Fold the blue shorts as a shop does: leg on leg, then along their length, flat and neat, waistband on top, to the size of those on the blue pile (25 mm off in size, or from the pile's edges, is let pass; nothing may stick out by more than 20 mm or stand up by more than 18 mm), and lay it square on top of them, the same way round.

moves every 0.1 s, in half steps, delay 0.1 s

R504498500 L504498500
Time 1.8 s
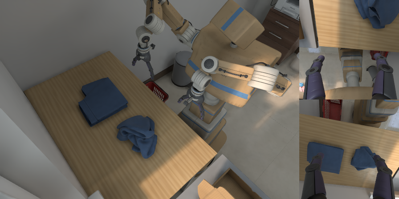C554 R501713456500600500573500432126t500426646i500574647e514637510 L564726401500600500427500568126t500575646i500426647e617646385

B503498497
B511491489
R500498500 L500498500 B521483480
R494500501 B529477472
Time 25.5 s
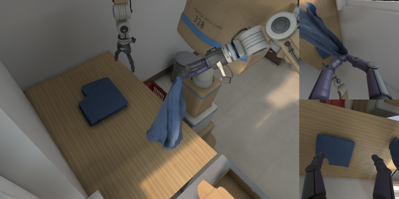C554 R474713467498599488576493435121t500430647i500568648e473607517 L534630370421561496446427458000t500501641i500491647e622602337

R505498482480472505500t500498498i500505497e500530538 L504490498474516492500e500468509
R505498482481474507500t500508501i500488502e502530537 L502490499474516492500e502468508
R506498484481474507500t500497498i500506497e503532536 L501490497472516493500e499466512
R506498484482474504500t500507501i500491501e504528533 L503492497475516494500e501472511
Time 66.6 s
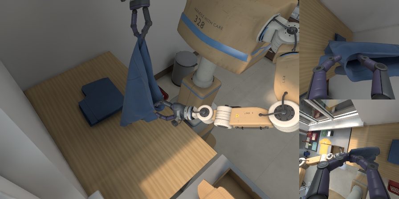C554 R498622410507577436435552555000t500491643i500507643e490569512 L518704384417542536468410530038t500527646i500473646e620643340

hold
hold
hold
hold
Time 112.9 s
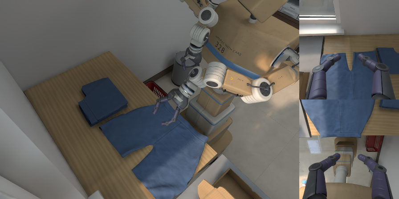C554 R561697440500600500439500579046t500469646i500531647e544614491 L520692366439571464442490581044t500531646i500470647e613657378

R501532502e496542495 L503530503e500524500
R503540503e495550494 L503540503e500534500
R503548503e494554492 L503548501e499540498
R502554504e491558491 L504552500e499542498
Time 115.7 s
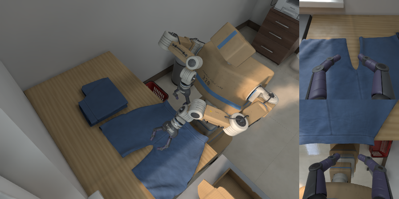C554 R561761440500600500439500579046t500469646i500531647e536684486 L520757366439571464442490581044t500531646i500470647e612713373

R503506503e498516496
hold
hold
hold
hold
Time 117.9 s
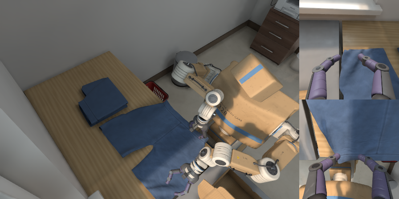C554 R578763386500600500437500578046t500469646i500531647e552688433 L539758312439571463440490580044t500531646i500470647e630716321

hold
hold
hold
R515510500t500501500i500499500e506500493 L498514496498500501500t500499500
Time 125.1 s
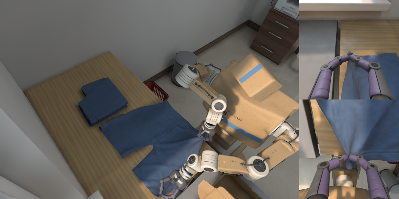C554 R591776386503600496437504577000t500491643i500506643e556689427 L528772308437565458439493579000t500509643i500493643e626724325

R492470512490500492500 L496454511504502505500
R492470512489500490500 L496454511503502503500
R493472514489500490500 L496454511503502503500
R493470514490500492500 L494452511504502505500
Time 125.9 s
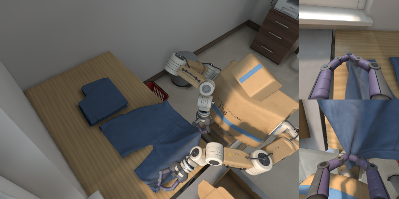C554 R587765391516597480439526575000t500491643i500506643e542688447 L524754313432564464443485581000t500509643i500493643e625715329

R489474518490500492500e478506557 L491452518507502506500
R489472518489500490500 L491452519505504506500
R489472518489500490500 L491452519505504506500
R490474516490498492500t500527483 L492454517504504505500
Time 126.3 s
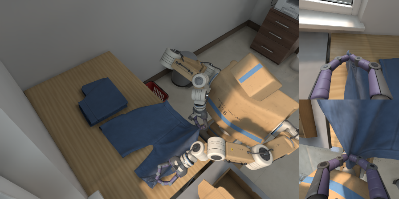C554 R584759394522593472441536572000t500491643i500506643e537690459 L521744317429563469446479581000t500509643i500493643e624710332

R493484510493500494500 L497470512503502503500
hold
L504498500
R504496498
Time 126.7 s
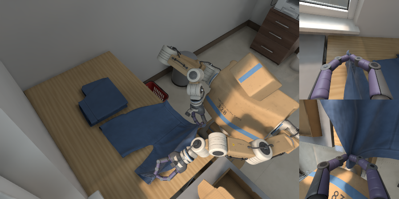C554 R582756396527591467443542570000t500491643i500506643e535692466 L520738320427562471447476582000t500509643i500493643e624707336

hold
hold
R504498500 L506498499
R507498497 L508498494 B500498500
R510498493500498500500 L513498490 B500496499
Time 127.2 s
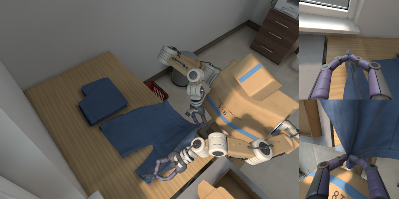C554 R582756396527591467443542570000t500491643i500506643e535692466 L520738320427562471447476582000t500509643i500493643e624707336

R511496490 L515498489 B501494499
R514496487 L518496487 B501492498
R517498484 L520498482 B501490498
R520498482 L524498480500498500500 B500489497
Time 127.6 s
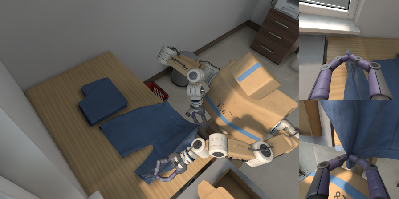C554 R582756396527591468442542570000t500491643i500506643e534691465 L520738319427562471448476582000t500509643i500493643e624707334

R521496479498498501500 L527498477 B500488497
R524496476 L528496474 B501486497
R524498476 L529496471 B501485497
R524498476 L529498471500498500500 B501485496
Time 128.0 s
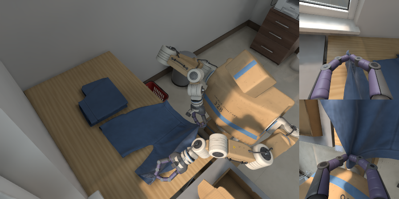C554 R583756396527591467442542570000t500491643i500506643e533690464 L520738319426561471448476582000t500509643i500493643e623708331

R526496475500498500500 L531498472 B501484496
R527496472 L532498470 B501483496
R525498473 L532498470500498500500e515514471 B501483496
R526498475 L530496471 B501484496
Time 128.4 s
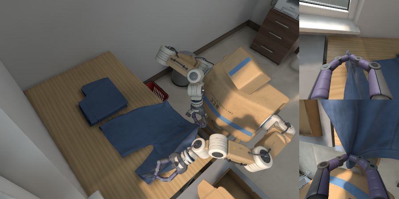C554 R583756396527591468442542570000t500491643i500506643e531689462 L520738319426561471448476582000t500509643i500493643e622709329

R526498475498498501500 L530496471 B501485497
R524498476 L529498473500498500500 B501485497
R524496476 L528498474 B501485496
R521496479499498498500 L523496478 B501487496
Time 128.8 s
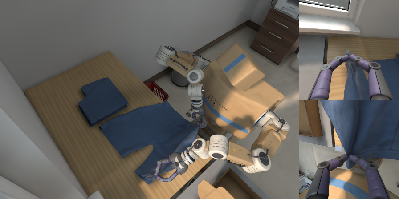C554 R583756395526591467442542570000t500491643i500506643e531688462 L520738319426561471448476582000t500509643i500493643e621711328

R518498483 L523496478 B501488497
R518498483 L521498479 B500489498
R516498486 L517498485500498500500 B500491498
R513496490 L516496488 B500492498
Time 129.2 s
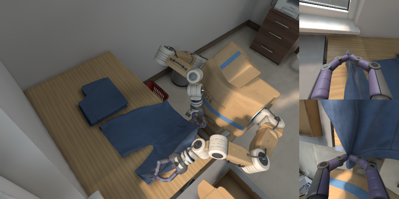C554 R583756395527591467443542570000t500491643i500506643e530688462 L520738319426561471448476582000t500509643i500493643e621712328

R510498493 L512496492 B501494499
R506498495 L507498497 B501496499
hold
hold
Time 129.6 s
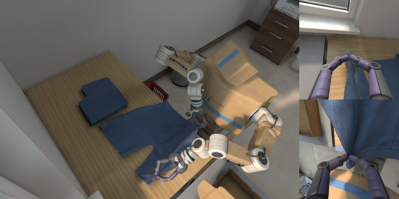C554 R583756396527590467443543570000t500491643i500506643e530688462 L520738319426561471448476582000t500509643i500493643e620712329

hold
hold
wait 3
B500499499
B501494492
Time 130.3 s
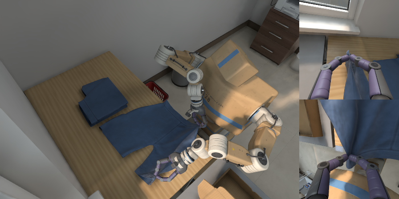C554 R583756395527590467443543570000t500491643i500506643e530688462 L520738319426561471448476582000t500509643i500493643e620712329

B504485477
B506473460
R494498507 B507464447
B508457438
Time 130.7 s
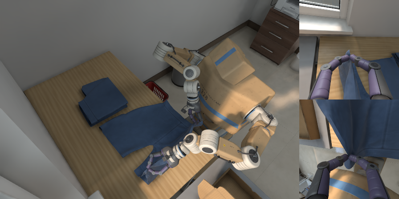C554 R575756402524591465447542574000t500491643i500506643e526688473 L508738330425561476453475585000t500509643i500493643e608712334

B509455434
B509455434
B508460441
B506470455
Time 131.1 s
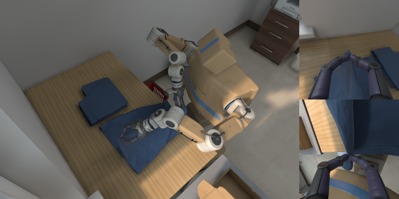C554 R556756424519590462461543581000t500491643i500506643e519688505 L478738364422561489468476592000t500509643i500493643e573712354

B504480470
hold
hold
B500500500
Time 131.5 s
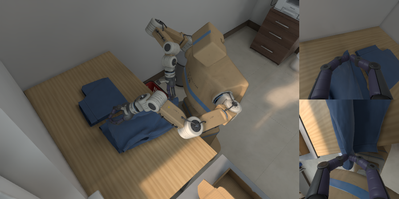C554 R545756441514590459470543585000t500491643i500506643e519688521 L460738391421561498479476595000t500509643i500493643e558712365

hold
hold
hold
hold
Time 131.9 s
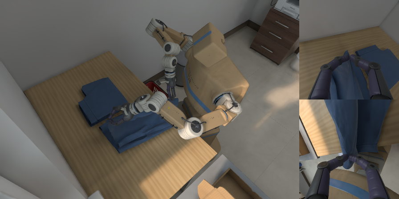C554 R545756441514590460470543585000t500491643i500506643e519688521 L460738391421561498479476595000t500509643i500493643e558712365

hold
hold
hold
hold
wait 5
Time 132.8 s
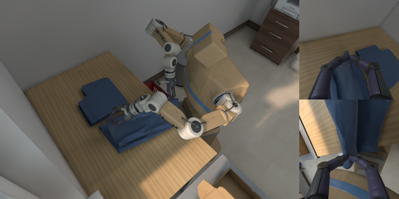C554 R545756441514590460470543585000t500491643i500506643e519688521 L461738391421561498479476595000t500509643i500493643e558712365

hold
R504492498497500499500 L512484492498498501500
R508488494 L522472481499494503500
R510486493497500499500 L527468477499494503500
R510488493497500499500 L527468477499494503500e517474485
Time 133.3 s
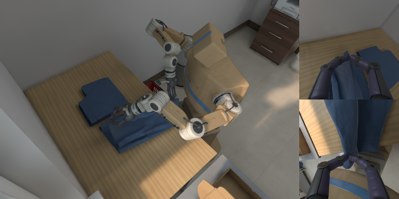C554 R546755440514590459471544585000t500491643i500506643e519688521 L463735388420560496477476594000t500509643i500493643e559711364

R508488494497500499500 L525468477498494501500e521464488
R508486494497500499500 L525468477498494501500e521468488
R510486493496500500500 L524468480501494502500e521472488
R510488493 L525470477501494502500e523472487
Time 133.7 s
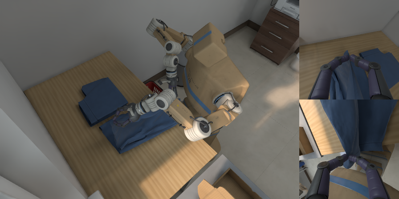C554 R548753438515589457471546584000t500491643i500506643e519687520 L468729383420559492473476593000t500509643i500493643e564705360

R508490494497498499500 L528476474498494501500e525474486
R506492495 L529484471e527478483
R505492496 L529486471497496499500e526478486
R506492495497498499500 L529486473499494498500e526482486
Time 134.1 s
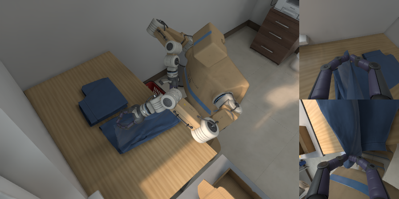C554 R549751436516588456470547583000t500491643i500506643e520687520 L474725376420559488470477592000t500509643i500493643e570699357

R506492495 L528486474500494500500e526482486
R506492495 L529486473498496501500e527480487
R507492497 L529486473497496499500e530482488
R507492497497498499500 L530488471499496498500e528482489
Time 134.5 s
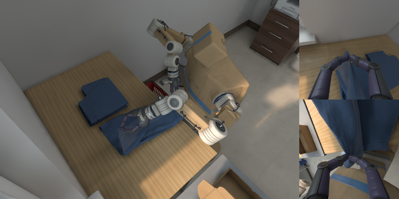C554 R550750434517588455470548582000t500491643i500506643e520687518 L480723370420558485466478591000t500509643i500493643e577695353

R506492495 L528486474499496498500e528484489
R506492495 L529486473498496501500e529482491
R507492497498498501500 L529488473498494501500
R507492497 L528486474
